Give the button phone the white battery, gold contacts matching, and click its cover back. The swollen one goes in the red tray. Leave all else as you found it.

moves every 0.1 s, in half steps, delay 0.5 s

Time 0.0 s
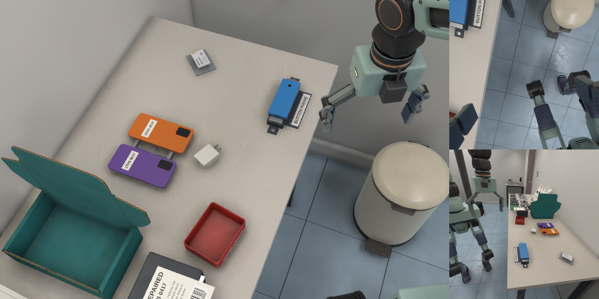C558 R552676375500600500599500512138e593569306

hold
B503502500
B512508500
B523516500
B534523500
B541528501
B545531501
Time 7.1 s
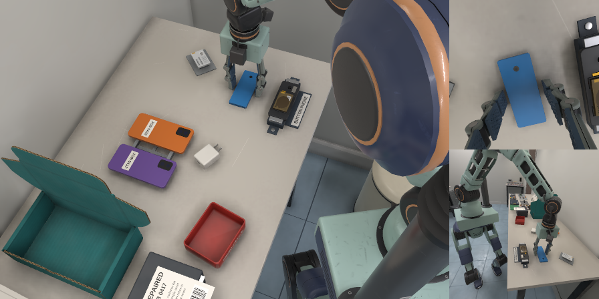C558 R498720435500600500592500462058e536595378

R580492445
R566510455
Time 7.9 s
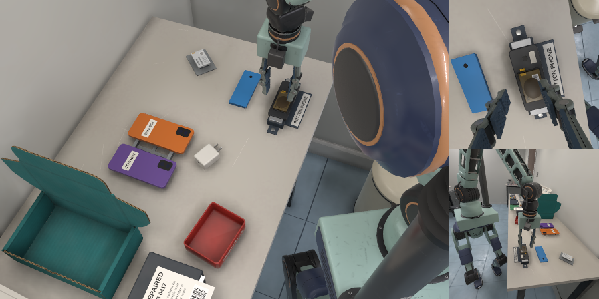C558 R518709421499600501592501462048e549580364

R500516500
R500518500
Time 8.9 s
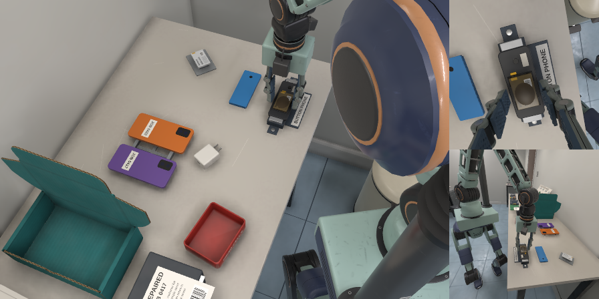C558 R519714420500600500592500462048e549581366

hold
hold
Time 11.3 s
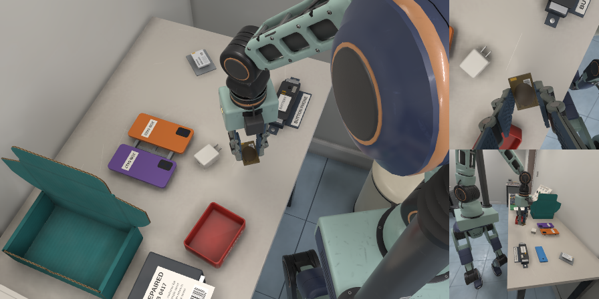C558 R497700374500600500597500525033e554571341

R469538439497480501500
R484542469499492502500
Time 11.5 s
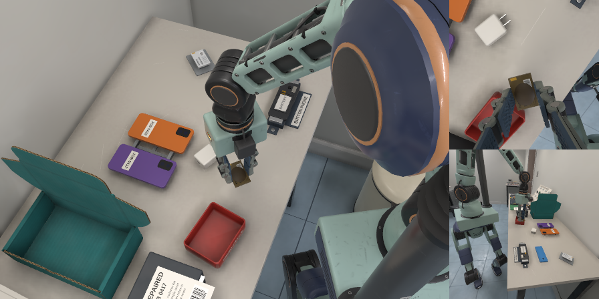C558 R491699361500600500591500541033e553571338

R496528491499498502500
R498508499
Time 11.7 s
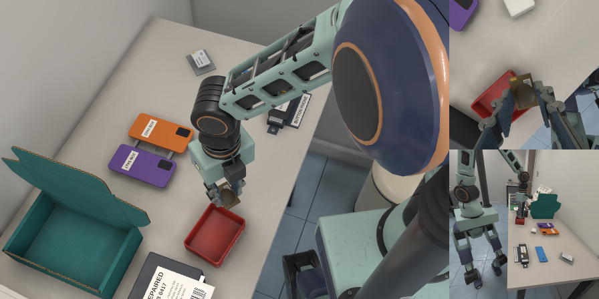C558 R485700349500600501584499554033e551571336

hold
hold
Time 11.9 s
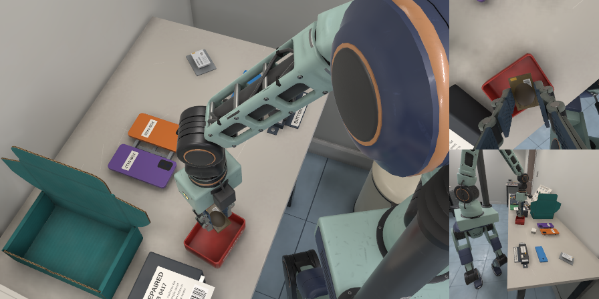C558 R481703340501600501577499564033e546572336

R503510504
R505520507
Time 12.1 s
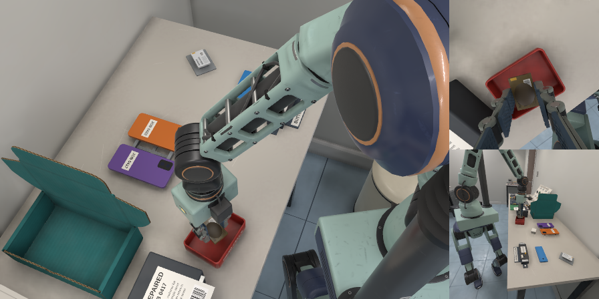C558 R480708337501600500576499565033e541574337

R504526506
R501526503
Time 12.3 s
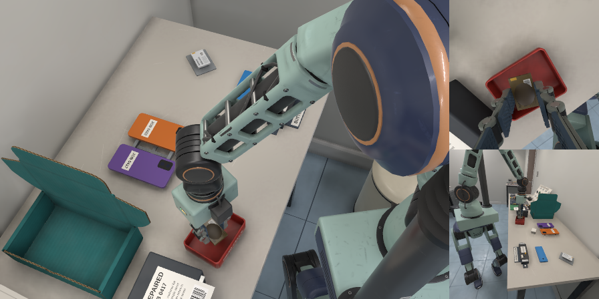C558 R480708337500600500576500565033e540574338

R500528500
R500528500
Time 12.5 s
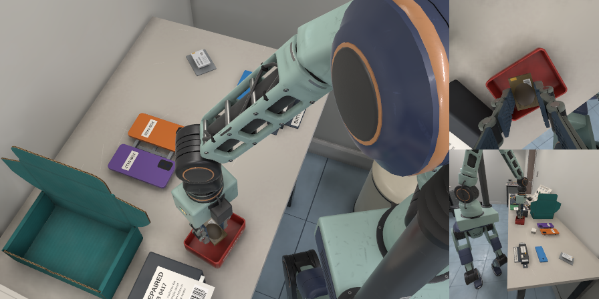C558 R479708337500600500576500565033e540574338

R500522500
R500516500
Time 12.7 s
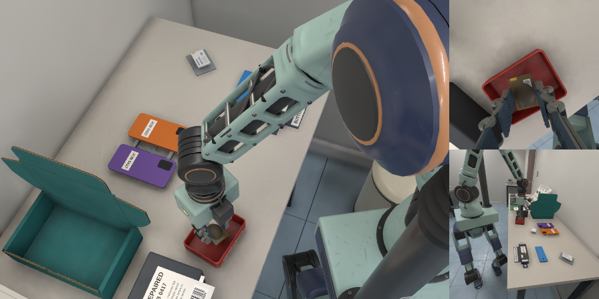C558 R480711338500600500576500565033e539575339

R500510500
R500506500500498500510
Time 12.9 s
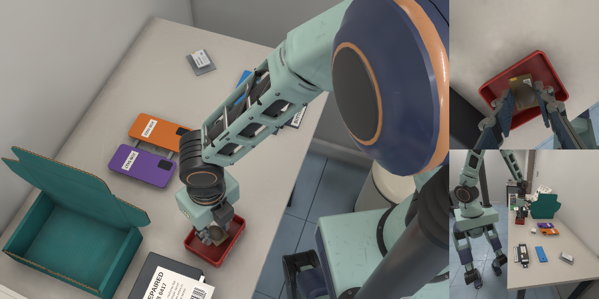C558 R480714338500600500576500565033e537576340

R500502500500500500509
R500502500500500500500
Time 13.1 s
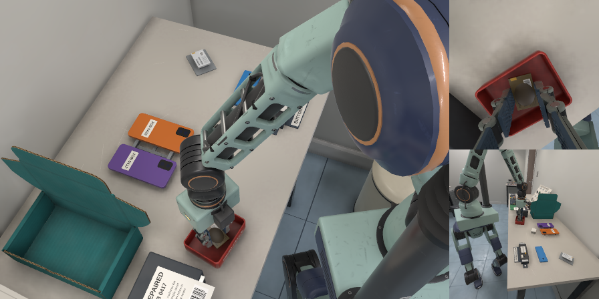C558 R480717338500600500576500565033e535577340

hold
hold
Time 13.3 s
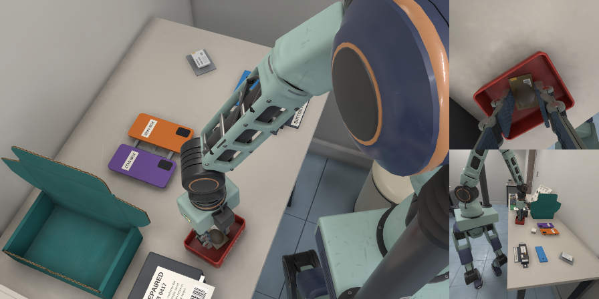C558 R480719338500600500576500565033e533578341

hold
R500476500
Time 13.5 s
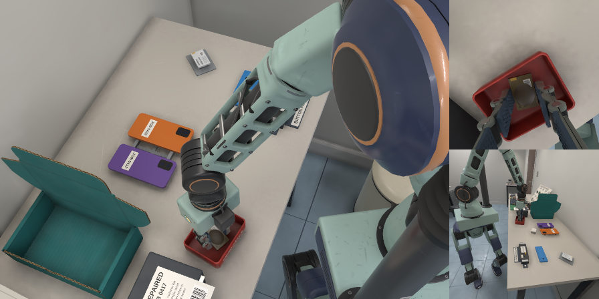C558 R480719338500600500576500565036e533578341

R501446503500500500506
R500420513500502500500
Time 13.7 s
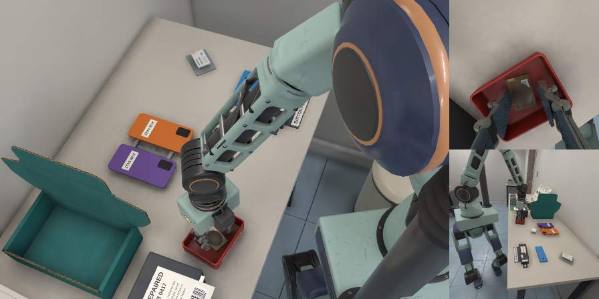C558 R480719338500600500576500565042e533578341

R498412530
R496432561500504500500
R493458588500506500500
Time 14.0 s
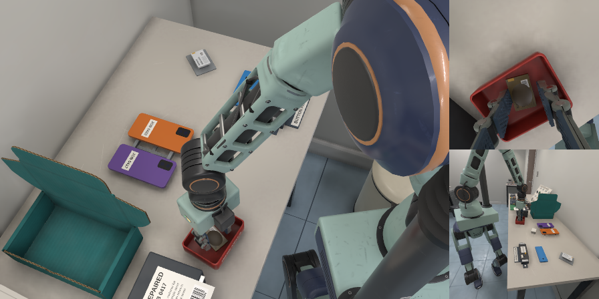C558 R480719338500600500576500565042e533578341

R492482604499506497500
R492496608501506498500
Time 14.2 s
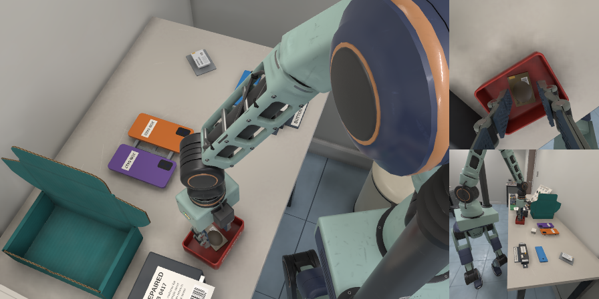C558 R480713338500600500576500565042e537576340

R491500610500508500500
R492500608500508500500
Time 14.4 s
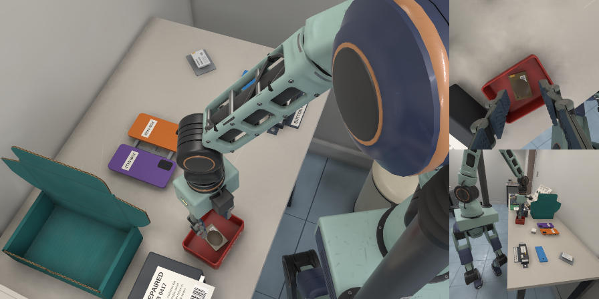C558 R480704342500600500576500565048e544573338

R491500610502508501500
R492500608502508501500
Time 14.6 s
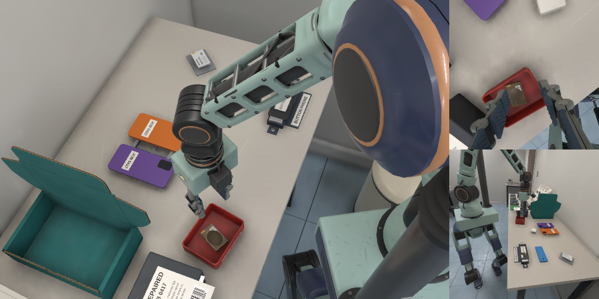C558 R479699351499600500578501563048e546572339

R492500608503508499500
R492500608503506499500
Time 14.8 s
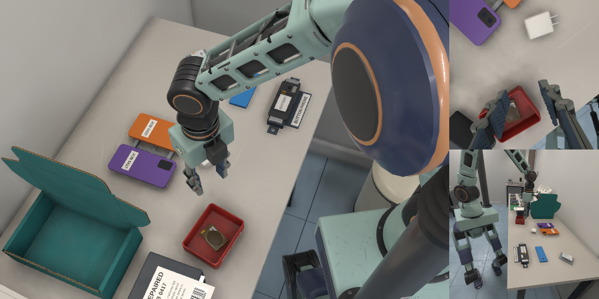C558 R478698363500600500579500561048e545574344

R491500605502506501500
R492500608502508501500
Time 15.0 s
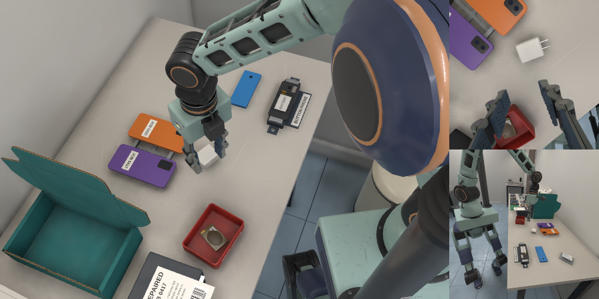C558 R477698375500600499581501559048e543576349

R492500608502508501500
R490500607502508501500
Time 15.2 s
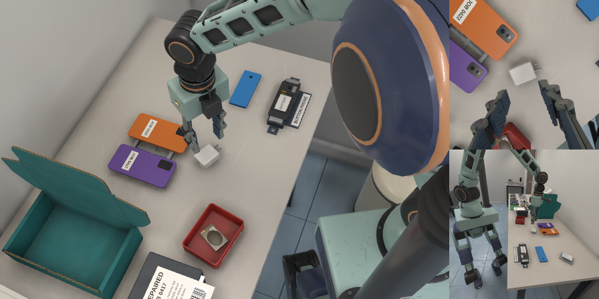C558 R476698384500600499582501557048e541578354

R491500605502508501500
R490502607502508501500
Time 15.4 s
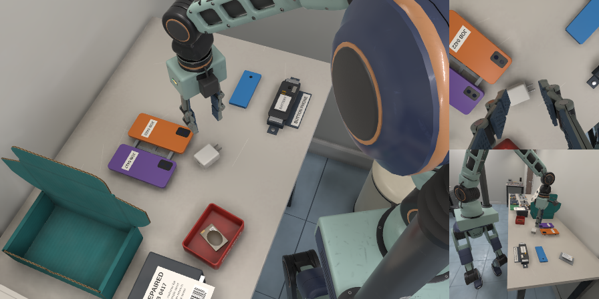C558 R475698399501600500584500554048e539582360

R492502608502506501500
R490506607502506501500
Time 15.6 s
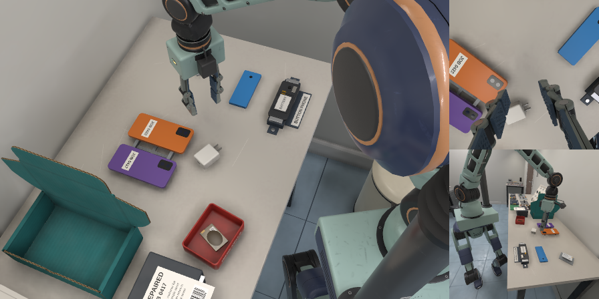C558 R474698411500600499586500552048e536586366

R491526596502506501500
R492548581502506501500
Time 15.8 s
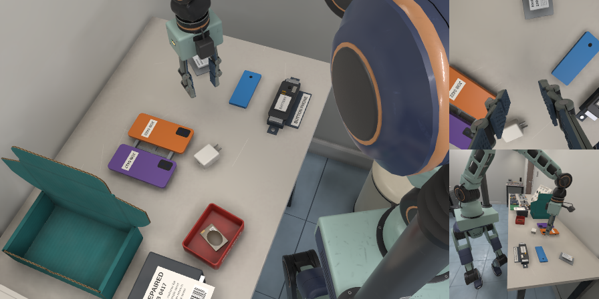C558 R473698422500600499587500549048e534591372

R493558553
R495552522
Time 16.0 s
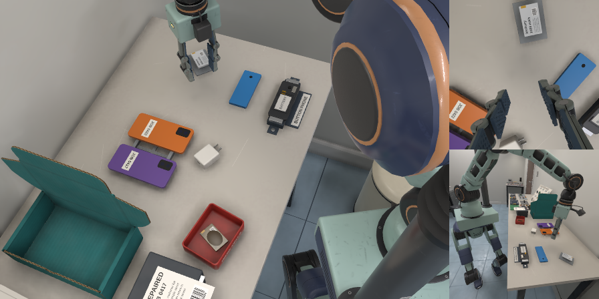C558 R472698434500600499589500546048e532597378

R497530505
hold
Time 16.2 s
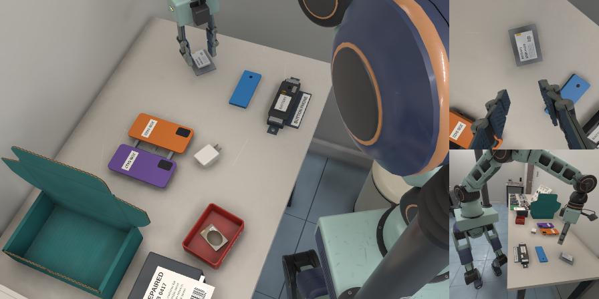C558 R471699446500600499590500544048e529606385

hold
hold
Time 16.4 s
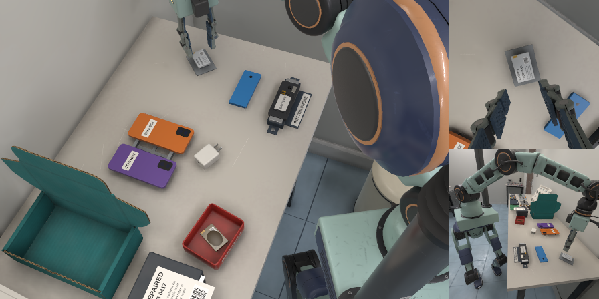C558 R470704455500600499591500542048e526616390

hold
hold
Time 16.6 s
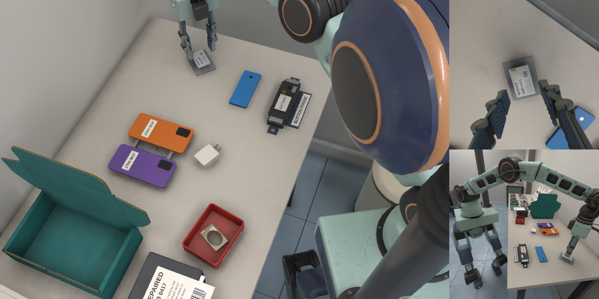C558 R470710458500600499591500542048e525622393

R496514503
R495528506
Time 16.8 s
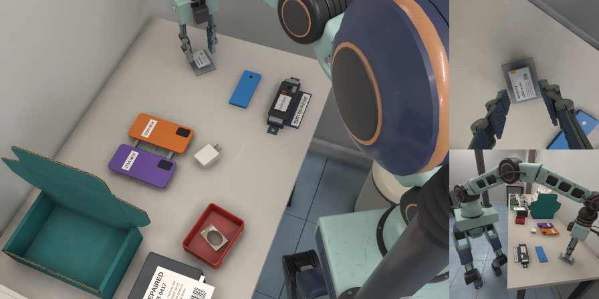C558 R470711458500600500591500542048e525622393

R495528504
R499516502500502500500
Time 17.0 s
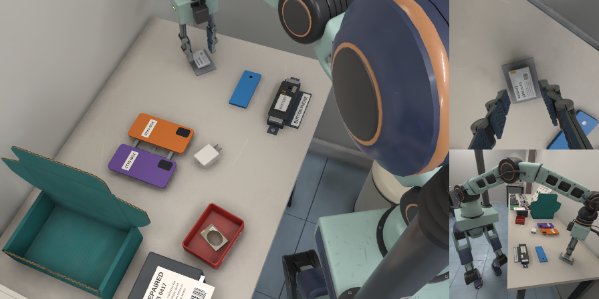C558 R470711458500600500591500542048e525621393

R500508500
hold
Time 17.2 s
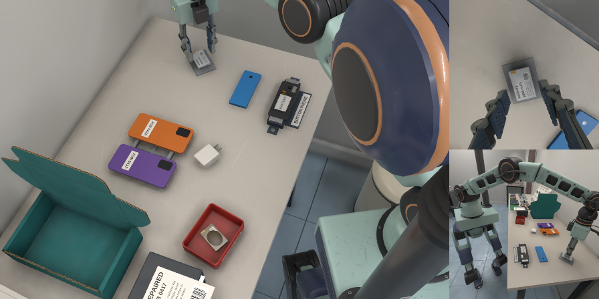C558 R469711458500600500591500542048e525621393

hold
R499500502
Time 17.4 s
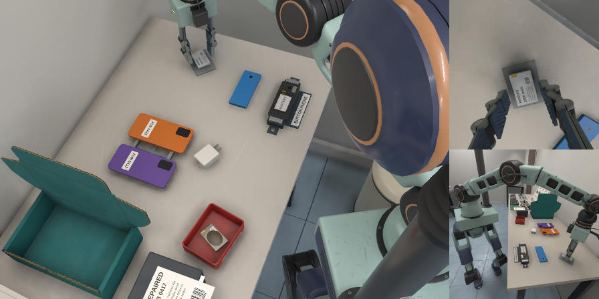C558 R469715459500600500591500542048e524624393

R499500502500500500480
hold
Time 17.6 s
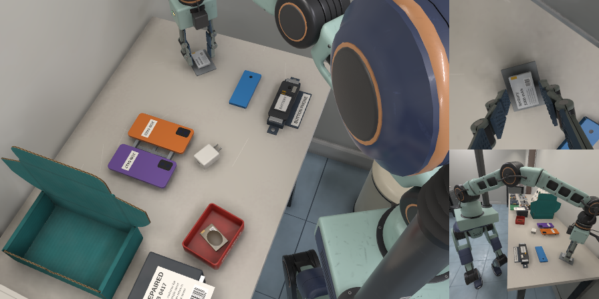C558 R469716459500600500591500541048e524625394

hold
hold
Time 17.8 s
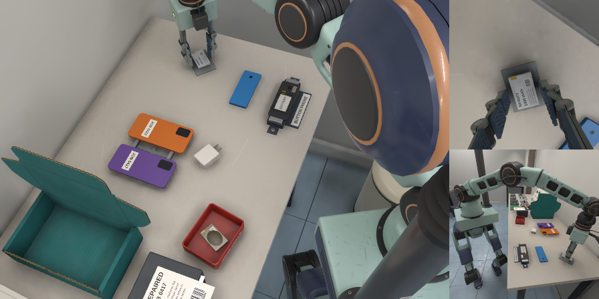C558 R469717459500600500591500541048e524625394

hold
hold
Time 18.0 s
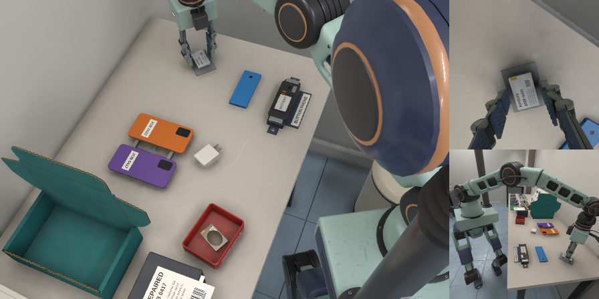C558 R469717459500600500591500541048e524625394

R500502500500500500492
hold
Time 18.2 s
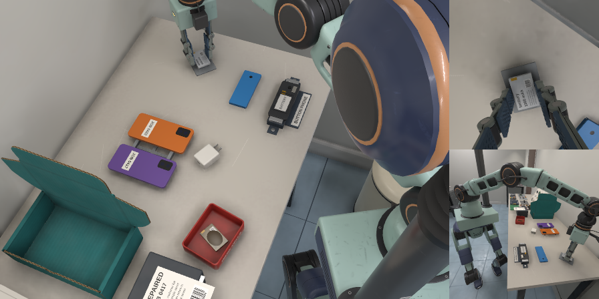C558 R469717459500600500591500541034e524625394

hold
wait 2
R502476496
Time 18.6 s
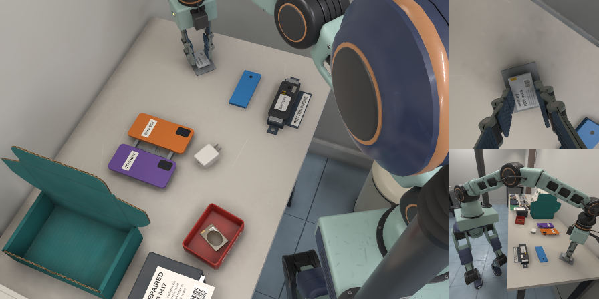C558 R469717459500600500591500541033e524625394

R508450493500504500500
R532430476500518500500
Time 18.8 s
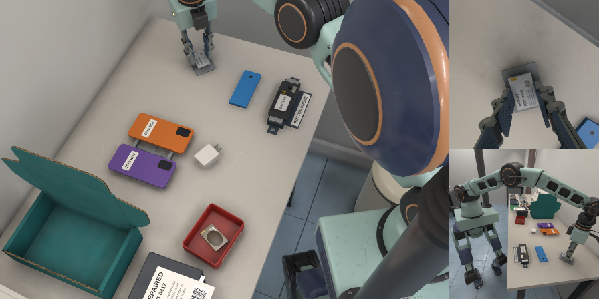C558 R469717459500600500591500541033e524626394

R560436454500530500500
R581456438500540500500
R596482428498544499500
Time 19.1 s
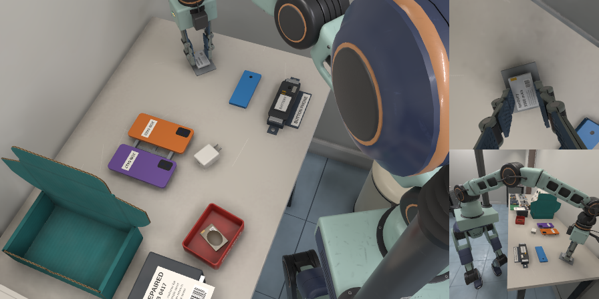C558 R469717459500600500591500541033e524626394

R597500424496546498500
R600502423498548499500
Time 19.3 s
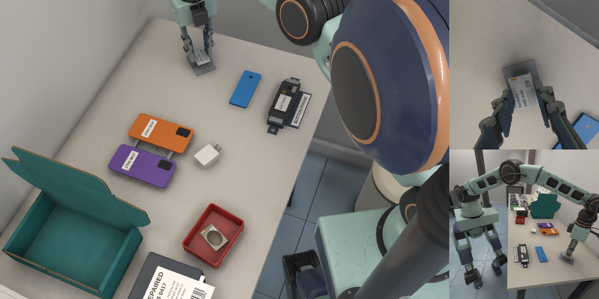C558 R469712459500600500592500540033e525622393

R600502423498546499500
R598504422496544498500
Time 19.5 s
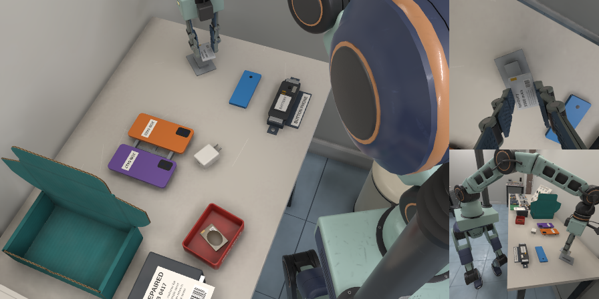C558 R475705454500600501595500530033e530610388

R590516430496540498500
R579530439498534499500
